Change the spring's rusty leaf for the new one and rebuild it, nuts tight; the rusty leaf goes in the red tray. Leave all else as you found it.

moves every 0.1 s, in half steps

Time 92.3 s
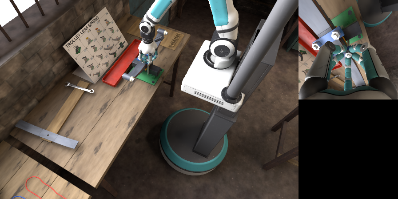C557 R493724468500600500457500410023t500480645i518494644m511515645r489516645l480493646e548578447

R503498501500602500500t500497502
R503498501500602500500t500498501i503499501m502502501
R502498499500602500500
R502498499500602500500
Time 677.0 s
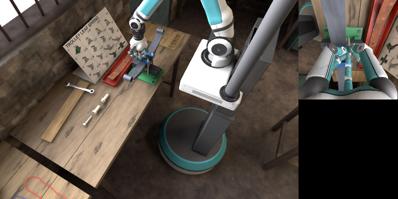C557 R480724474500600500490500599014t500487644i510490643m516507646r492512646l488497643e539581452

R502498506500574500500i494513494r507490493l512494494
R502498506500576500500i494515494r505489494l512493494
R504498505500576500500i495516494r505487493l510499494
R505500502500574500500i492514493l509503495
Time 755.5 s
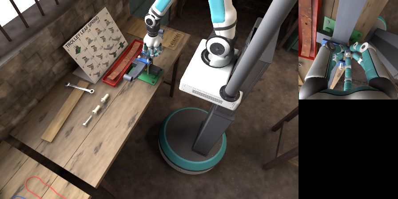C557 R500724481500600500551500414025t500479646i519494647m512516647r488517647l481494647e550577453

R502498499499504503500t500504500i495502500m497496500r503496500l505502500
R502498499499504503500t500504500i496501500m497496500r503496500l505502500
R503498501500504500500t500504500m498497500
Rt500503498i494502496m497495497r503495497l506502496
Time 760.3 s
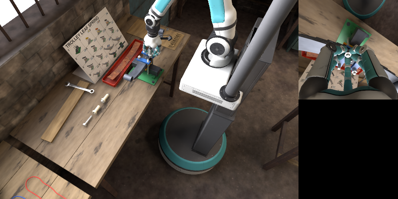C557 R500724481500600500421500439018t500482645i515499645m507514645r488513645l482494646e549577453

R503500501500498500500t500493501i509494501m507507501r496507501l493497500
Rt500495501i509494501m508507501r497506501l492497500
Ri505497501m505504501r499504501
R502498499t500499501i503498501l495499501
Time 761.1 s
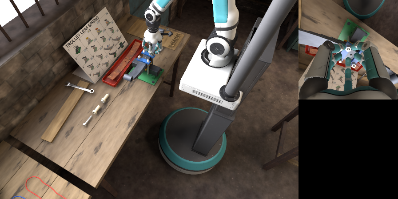C557 R501714481500600500421500438034t500475647i524492646m515520647r485520647l475492647e555574450

R511428539
R519452576
R522476602
R525490610500500500500
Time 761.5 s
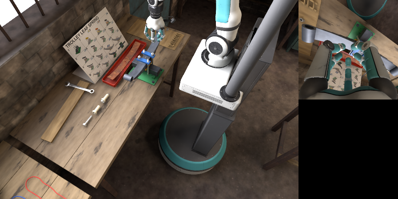C557 R504705498500600500421500438034t500475647i524492646m515520647r485520647l476492647e562573450

R527498609
R526498607
R526500607
R526500607
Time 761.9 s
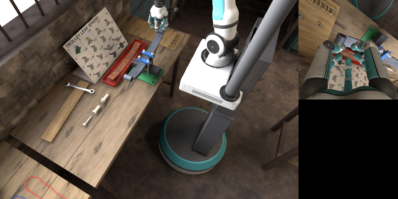C557 R510705522500600499421499438034t500475647i524492646m515520647r485520647l476492647e559576460

R526500607
R525502605
R525508605
R525514604
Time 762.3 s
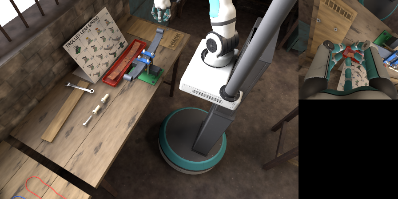C557 R515706545500600499421499438034t500475647i524492646m515520647r485520647l476492647e557581473

R522536594
R518560578
R514582554
R510598530
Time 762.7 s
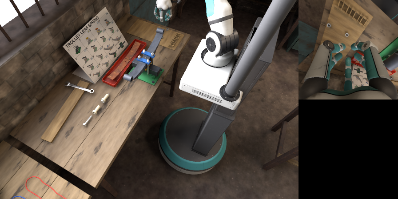C557 R519721561500600499421500438034t500475647i524492646m515520647r485520647l476492647e553592489

R504606511
R500606500
R501602496
R501594496
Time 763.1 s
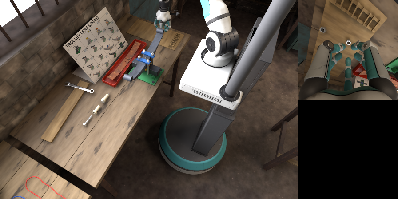C557 R519744562500600499421500438034t500475647i524492646m515520647r485520647l476492647e549605500

R501574496
R501550496501500502500
R499524498
hold
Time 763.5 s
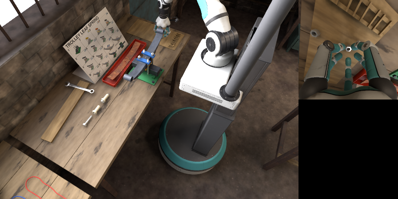C557 R519754562500600499421499438034t500475647i524492646m515520647r485520647l476492647e547612504

hold
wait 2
R501498497
R501496496
hold
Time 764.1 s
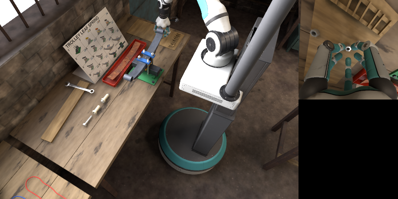C557 R519754562500600500421499438034t500475647i524492646m515520647r485520647l476492647e547612504

hold
hold
R501508497
R503518497
R504520499
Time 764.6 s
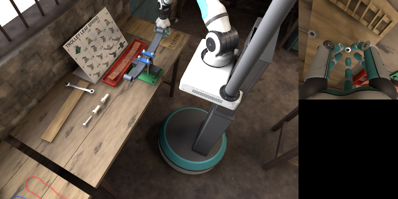C557 R519756561500600499421499438034t500475647i524492646m515520647r485520647l476492647e546613505

R502518499
R501516497
R501514497
hold
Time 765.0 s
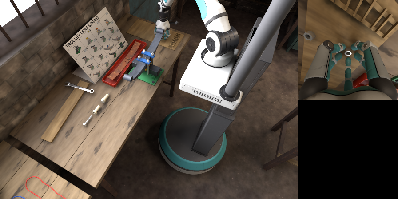C557 R519760562500600499421499438034t500475647i524492646m515520647r485520647l476492647e546616506

hold
hold
hold
Rt500504500i497501500m498497500r502497500l504501500
R501498497502498499500t500507500i494502500m496494500r504494500l507502500
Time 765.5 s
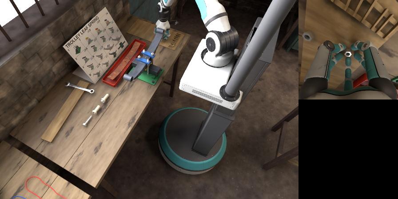C557 R519760562500600500421499438031t500476647i523492646m514519647r486519647l477492647e546616506

R501498497502496499500t500508500i491503500m497496500r503496500l506502500
R501498497500496500500i496501500m496496500r503495500l506502500
Rt500505500i495502500m496496500r503495500l506502500
R502498499500496500500t500502499i497501499m498497498r502497498l504501498
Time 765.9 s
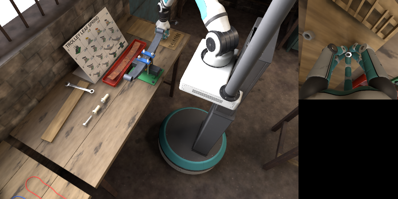C557 R519760562500600500423500436018t500484647i517495647m510514647r490513647l484495647e546616506

Rt500506497i492503496m495493495r505493495l509503495
R501498497500498500500t500510494i487504492m492489492r508489492l513504492
Rt500511495i485505492m492488493r509489493l513505493
Rt500510495l513504493
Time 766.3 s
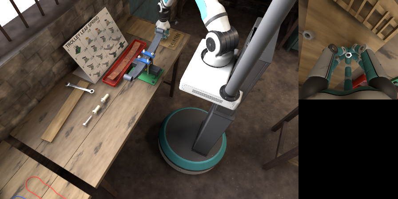C557 R519760561500600500424500435013t500486646i515495646m508513646r491511645l487496645e546616506

Rm493488493l512504493
hold
Ri486505491
R500492500500502500500
R500484500500504500500
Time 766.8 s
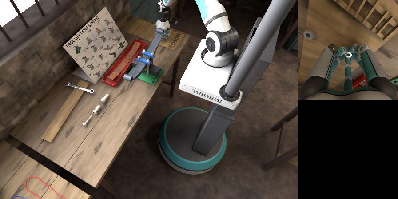C557 R519759562500600500424500436013t500486646i514495646m508513646r491511646l487496646e546616506

R501482497500506500500
R503484497500506500500
R501488497
hold
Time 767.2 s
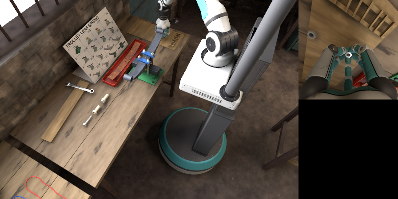C557 R519757562500600500422500438013t500486646i514495646m508513646r491511646l487496646e546614505

hold
hold
R501486497t500505498i493502496m496494497r504495497l506502497
R501476497t500501500i499500500m500499500r500499500l501500500
R502482499t500499500i501500500m500501500r500501500l499500500
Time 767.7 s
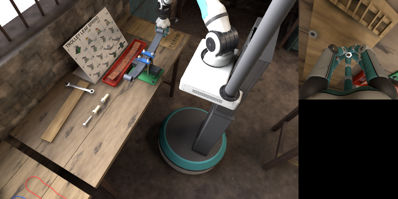C557 R519754561500600500422500438014t500485646i515495646m509513646r491512646l486495646e547612504

Rm500501500r500501500
Rt500499499i500500499m500501499r500501499l499500499
Rt500499499i501500499m501501499r499501499
Rt500494499i505498499m503504499r497504499l495498499
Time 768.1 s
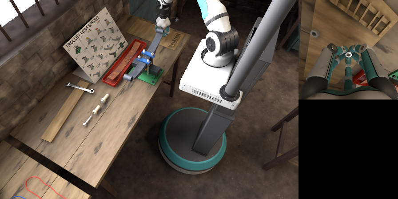C557 R519754562500600500422500438017t500484646i517495646m509515646r490513646l485495646e547612504

Rt500491500i509497500m505506500r495507500l492497500
Ri507498501m505505501r496506501l492497501
Rt500496501
hold
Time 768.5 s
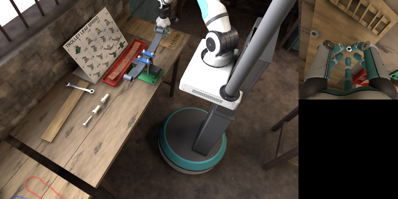C557 R519754562500600500422500438033t500475646i524493646m514520646r486519646l477492646e547612504

hold
R503508497
R504516494
R502520495
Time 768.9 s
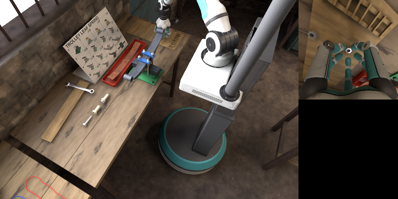C557 R520756561500600500422500438033t500475646i524493646m515520646r486520646l477492646e547613505

R503518497
R503516497
R501514497
hold
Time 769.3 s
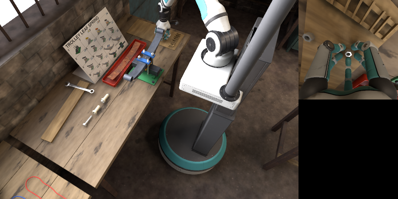C557 R520760561500600500422500438033t500475646i524493646m515520646r486520646l477492646e546616506

hold
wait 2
Rt500503500i497501500m498497500r501498500l502501500
R502498499500498500500t500507500i494502500m496495500r503495500l506502500
Rt500507500i491503500m494492500r505492500l509503500
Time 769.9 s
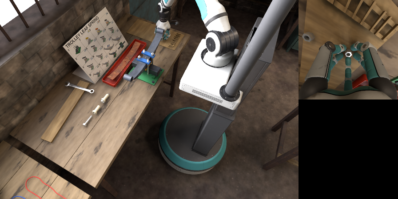C557 R520760561500600500422500437026t500480647i521494647m513517647r487517646l480493646e546616506

R501498497500496500500i495501500m497496500r503496500l504502500
Rt500505500i495501500m497496500r503496500l505502500
R501498497500496500500t500502499i497501498m498497498r502498498l503501498
Rt500505497i492503496m495493496r505494496l508502496
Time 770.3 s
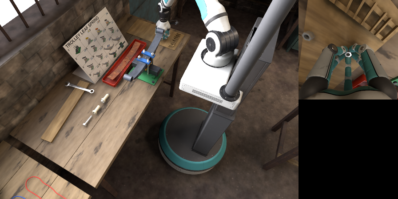C557 R520760561500600500424500435016t500484646i516495646m509513646r490513646l485495646e546616506

R502498499500498500500t500509495i487504492m492489492r508490493l512504493
Rt500510495i486504492m492488492r508489493l513504493
hold
Rt500507496i489504494m494490494r506492495l509503495
Rt500505497i491503495m496492495r504494496l507502496
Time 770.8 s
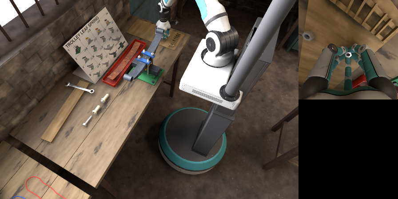C557 R520760561500600499424500435013t500485645i515495646m508512646r492511645l487496645e546616506

hold
R499492498501502502500
R499484498501504502500
R501482497500506500500
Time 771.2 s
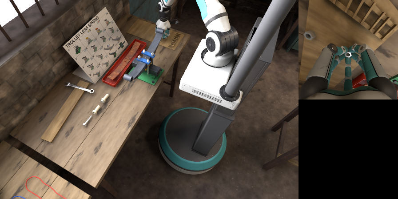C557 R520758561499600500423499436013t500485646i515495646m508512645r491511645l486495645e546615506

R501482497500506500500
hold
hold
R502498499
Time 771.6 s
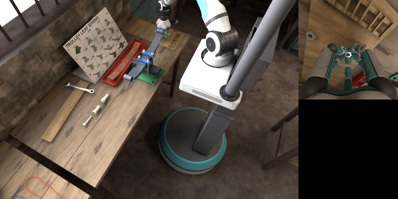C557 R520757561499600500422499438013t500485645i515495646m508512645r491511645l486495645e547613505

hold
R501494497t500506497m497492496r504494497
R501478497
R501458497
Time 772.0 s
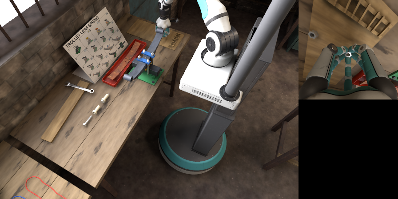C557 R520754561499600500422499438014t500485645i515495646m509512646r491511645l486495645e547612504

R502430499
R501406497
R501392497i491504495m496491495r505493496l508503496
R501388497t500508496i489505494m495490494r506492495l510503495
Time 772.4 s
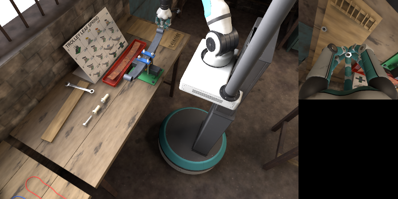C557 R520733561499600500422499438013t500485645i515495646m509512646r491511646l486495645e551600497

R498388494499496498500t500509495i488505493m494489493r507491493l511504493
R494390483499490498500i487505492m494488492l512504493
R485400461500476500500r507490493
R475416439500460500500m494488493r506491494l511503494
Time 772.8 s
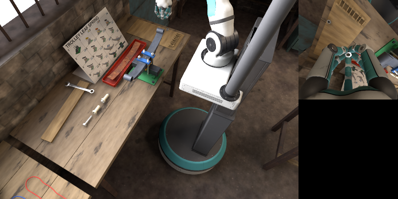C557 R517711555500600501431500428013t500485645i515495646m509512645r492511645l487496645e555588484

R465442417498446501500
R459466404498438501500
R457484398499434498500
R456494397500430500500
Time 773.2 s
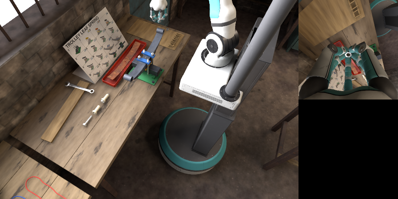C557 R508704534500600501472501404013t500485645i515495646m509512646r492511645l487496645e555580470

R456498397498430501500
R458498396498432501500
R459500398498432501500
R457500398498432501500
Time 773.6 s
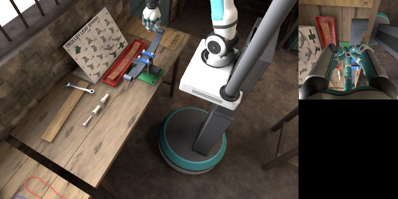C557 R498704512500600500525500403013t500485645i515495646m509512646r492511645l487496645e555577459

R457504398498432501500
R458512400499434503500
R464532413499442503500
R472548431498454501500
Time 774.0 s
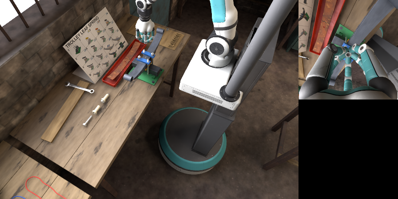C557 R489709491500600500566500425013t500485645i515495646m509512646r492511645l487496645e552576453

R485548463498474501500
R496540489498490501500
R502522499
hold
